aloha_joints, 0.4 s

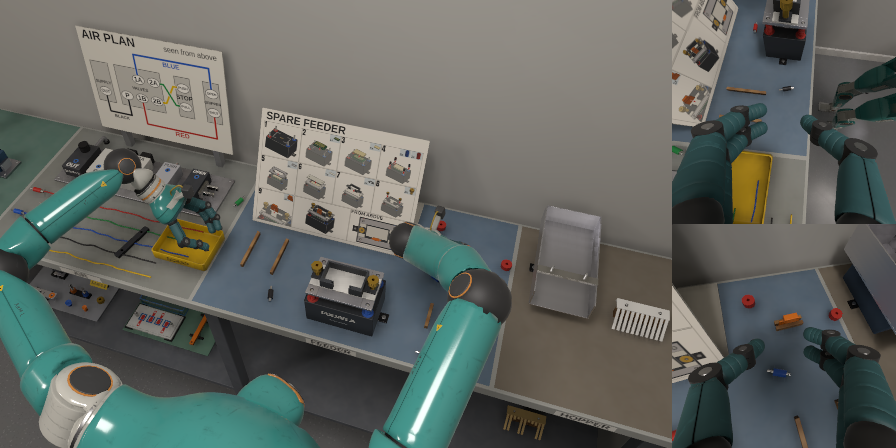R joints 115 41 -125 80 -110 49 0, 678 -210 967, 63 -26 -73, -24 -96 14, 43, tips 0 -30 146, 12 29 147, -12 30 147. L joints 65 81 -47 89 -54 78 -154, 482 286 1044, 5 -62 -78, -100 -9 1, 37, tips 0 27 145, 12 -27 147, -12 -26 147. Torso joints 481. Base. Camera -178 -278 2054, 59 23 -77, 33 -94 -3
[1.139, 1.413, -0.824, 1.547, -0.941, 1.357, -2.687, 0.29, 0.000, 0.027, 0.145, 0.012, -0.027, 0.147, -0.012, -0.026, 0.147, 2.011, 0.709, -2.180, 1.398, -1.918, 0.856, 0.001, 0.34, 0.000, -0.030, 0.146, 0.012, 0.029, 0.147, -0.012, 0.030, 0.147, 0.481, 0.000, 0.000, 0.000]

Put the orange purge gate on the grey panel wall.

[1.137, 1.409, -0.827, 1.544, -0.942, 1.357, -2.689, 0.29, 0.000, 0.028, 0.145, 0.012, -0.027, 0.147, -0.012, -0.026, 0.147, 1.876, 0.812, -2.178, 1.398, -2.394, 0.607, 0.012, 0.34, 0.000, -0.030, 0.146, 0.012, 0.030, 0.147, -0.012, 0.030, 0.147, 0.482, 0.000, 0.000, 0.000]
